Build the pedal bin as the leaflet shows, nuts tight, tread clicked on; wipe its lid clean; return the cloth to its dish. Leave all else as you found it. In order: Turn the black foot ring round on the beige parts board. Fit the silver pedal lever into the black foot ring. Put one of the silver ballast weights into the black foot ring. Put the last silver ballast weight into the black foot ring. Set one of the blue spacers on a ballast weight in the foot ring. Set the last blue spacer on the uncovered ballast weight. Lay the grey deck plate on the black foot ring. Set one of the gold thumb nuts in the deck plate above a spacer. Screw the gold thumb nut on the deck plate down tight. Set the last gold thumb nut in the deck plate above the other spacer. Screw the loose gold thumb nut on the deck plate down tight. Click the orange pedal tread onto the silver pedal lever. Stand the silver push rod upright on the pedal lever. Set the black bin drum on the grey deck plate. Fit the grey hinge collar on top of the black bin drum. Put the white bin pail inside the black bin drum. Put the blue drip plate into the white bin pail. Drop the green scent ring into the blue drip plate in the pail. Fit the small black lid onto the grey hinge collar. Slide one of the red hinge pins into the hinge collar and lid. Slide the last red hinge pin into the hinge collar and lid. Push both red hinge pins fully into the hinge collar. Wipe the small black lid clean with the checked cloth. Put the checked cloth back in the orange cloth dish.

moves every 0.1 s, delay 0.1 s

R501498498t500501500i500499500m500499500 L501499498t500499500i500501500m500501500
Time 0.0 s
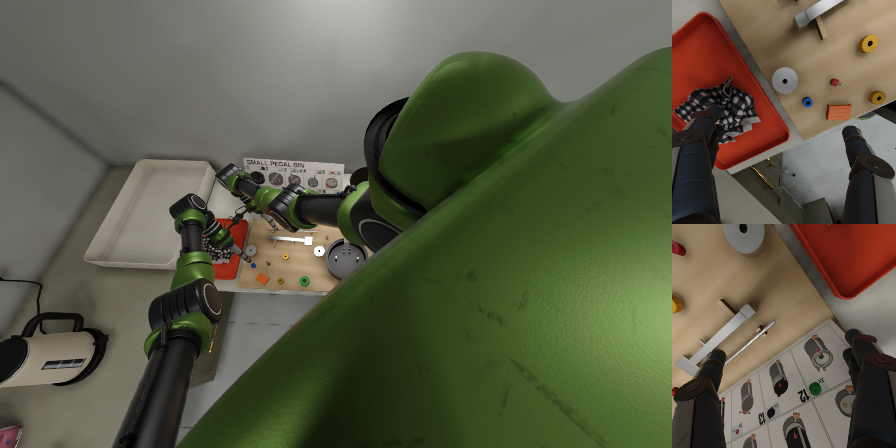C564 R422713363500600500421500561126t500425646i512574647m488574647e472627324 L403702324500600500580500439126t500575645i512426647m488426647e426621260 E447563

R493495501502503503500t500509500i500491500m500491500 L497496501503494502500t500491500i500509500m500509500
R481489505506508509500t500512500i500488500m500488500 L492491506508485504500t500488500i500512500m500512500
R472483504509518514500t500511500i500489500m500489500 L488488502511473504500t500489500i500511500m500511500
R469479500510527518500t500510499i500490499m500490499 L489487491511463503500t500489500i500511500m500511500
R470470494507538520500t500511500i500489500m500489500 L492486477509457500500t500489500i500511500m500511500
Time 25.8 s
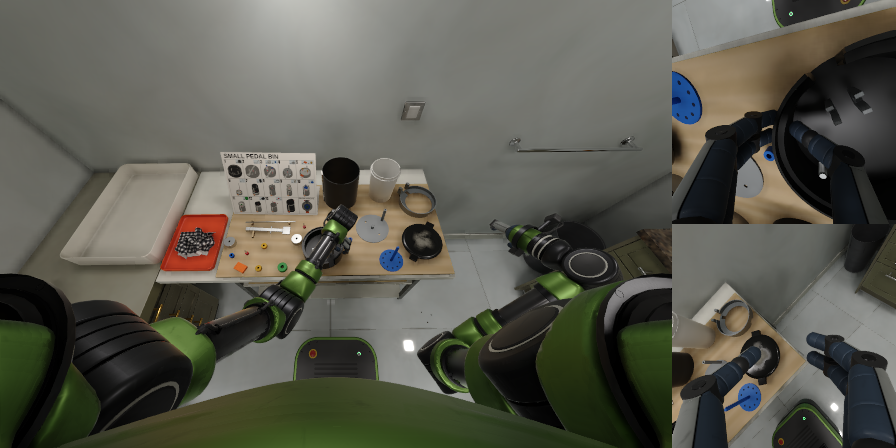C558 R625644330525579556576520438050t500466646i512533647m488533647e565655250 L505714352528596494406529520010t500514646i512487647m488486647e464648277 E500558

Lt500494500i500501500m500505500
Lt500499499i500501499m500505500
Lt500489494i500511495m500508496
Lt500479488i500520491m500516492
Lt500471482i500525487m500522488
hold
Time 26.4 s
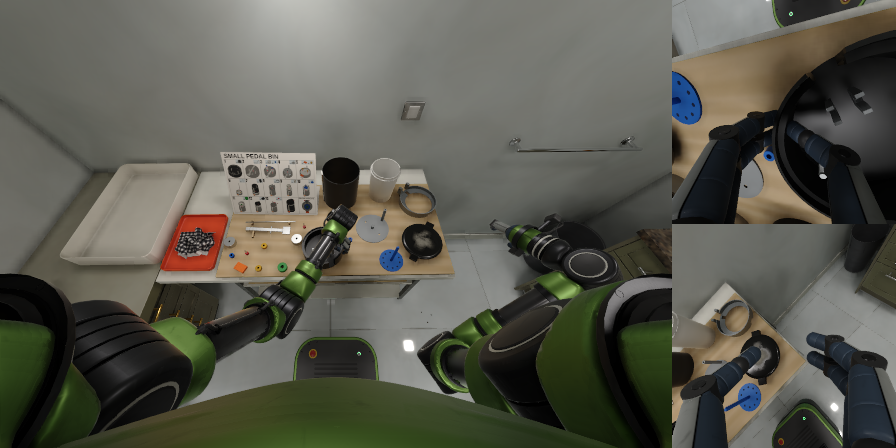C558 R625644330525579556575520438050t500466646i512533647m488533647e565655250 L505714352528596494406529520003t500510645i512489647m488489647e464648277 E500558

Lt500473484
Lt500474485
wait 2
L499499500500503500500
L499499501500506500500
L499499502500508500500
L498499503500509499500
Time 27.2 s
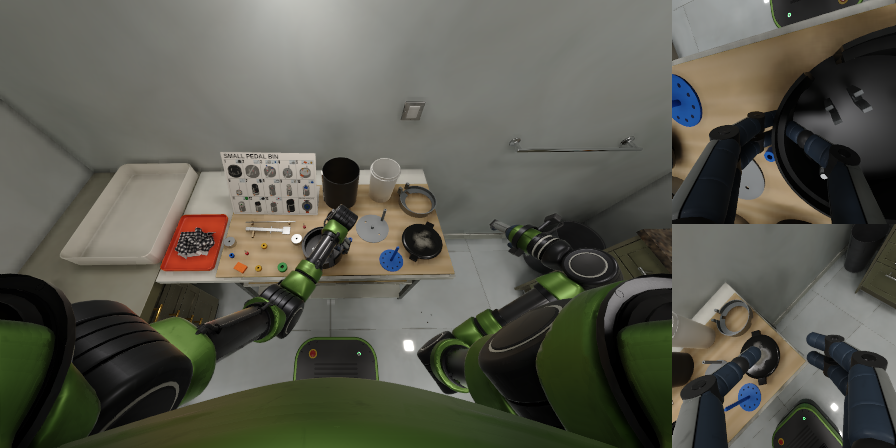C558 R625644330525579556575520438050t500466646i512533647m488533647e565655250 L505714352528596493407529523002t500509644i512489647m488490646e464647277 E500558

L498499503500510499500
L498499502501510499500
L499499502501510500500
L499499502501509500500
L499499502500507500500i500526487
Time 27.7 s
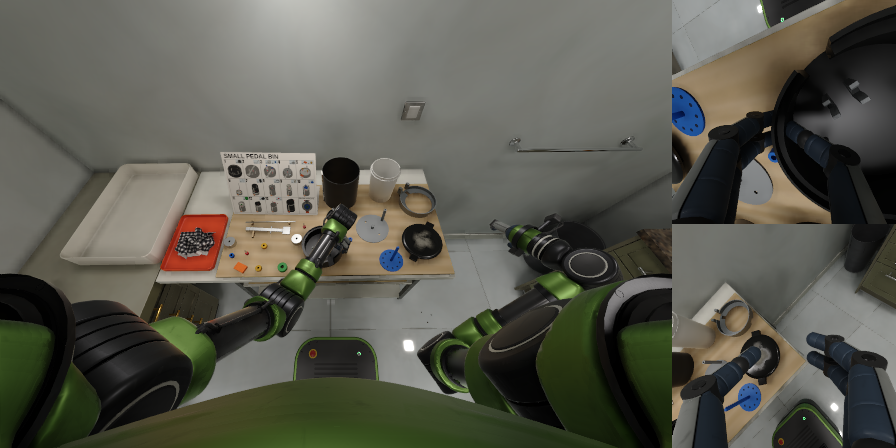C558 R625644330525579556576520438050t500466646i512533647m488533647e565655250 L505714353527596489411529535002t500509644i512488647m488491646e464647278 E500558

L499499501
hold
hold
hold
Lt500487493i500514494m500510495
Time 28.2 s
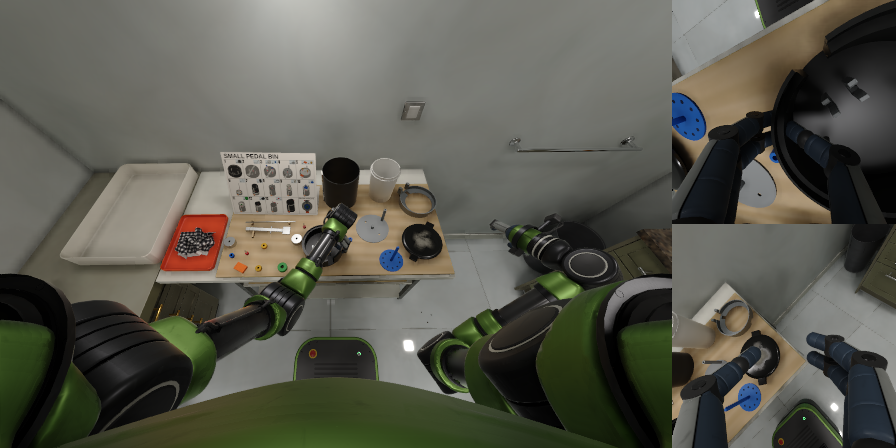C558 R625644330525579556576520438050t500466646i512533647m488533647e565655250 L505714354526596488412529538002t500509644i512488647m488491646e464647278 E500558

Lt500501500i500500501m500501500
Lt500501500i500498500m500499500
Lt500502500i500497500m500497500
Lt500503499i500496499m500496499
Lt500508500i500493499m500492500
Lt500512500i500492499m500490500
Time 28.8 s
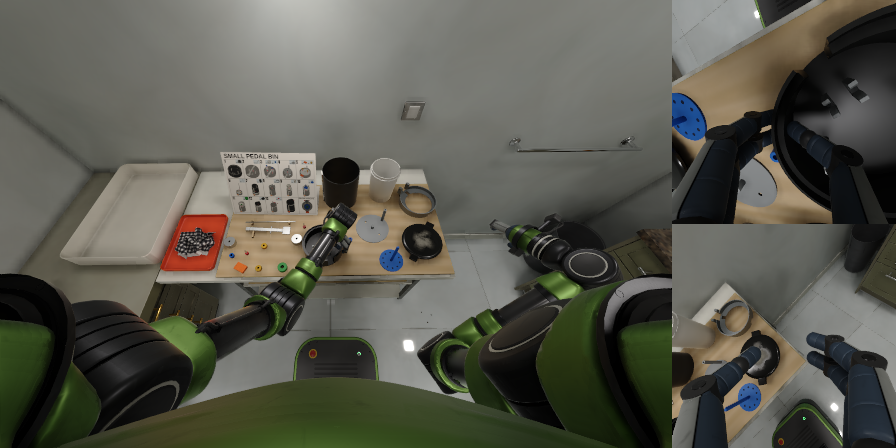C558 R625644330525579556576520438050t500466646i512533647m488533647e565655250 L505714354526596488413529539009t500512645i512485647m488488646e464647278 E500558

Lt500509501i500494500m500492501
Li500497500
hold
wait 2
L499493499
L499486499
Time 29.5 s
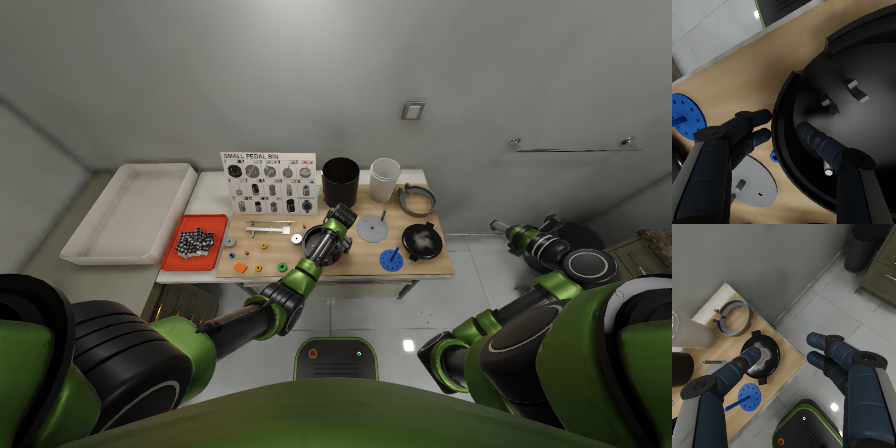C558 R625644330525579556575520438050t500466646i512533647m488533647e565655250 L505714354526596488413529539027t500523645i512478647m488479647e464647278 E500558

L499475499
L499467499501501499500
L499459498504502499500
L499453498506503498500
L499443497510504498500
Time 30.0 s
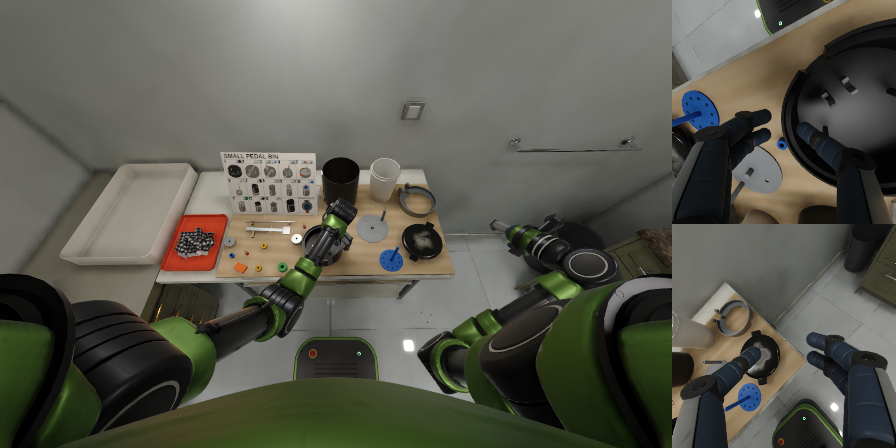C558 R625644330525579556576520438050t500466646i512533647m488533647e565655250 L505705354527596489413529540027t500523645i512478647m488479647e463648277 E500558

L498434497512505497500
L498425497515506496500
L498421497516507496500
L499422497516507496500
L499427497515507497500
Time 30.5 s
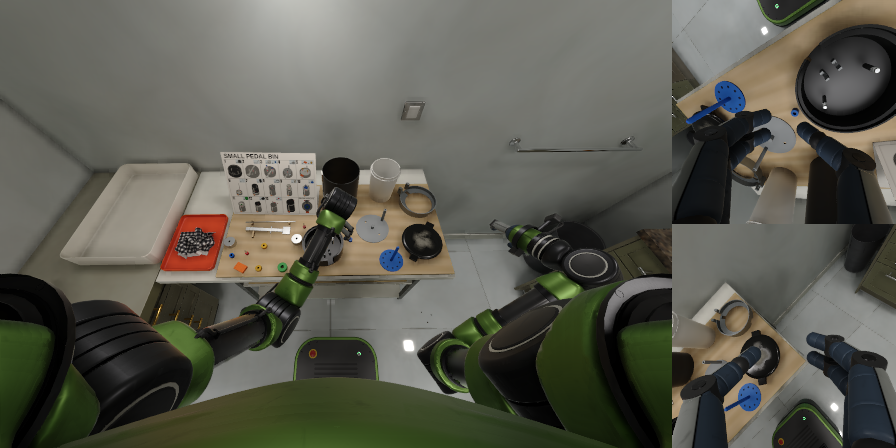C558 R625644330525579556576520438050t500466646i512533647m488533647e565655250 L505680354530595503417525550027t500523645i512478647m488479647e461650272 E500558

L499438497512506497500
L498448498510505497500
L498461498508504498500
L498472498506502498500
L499483498
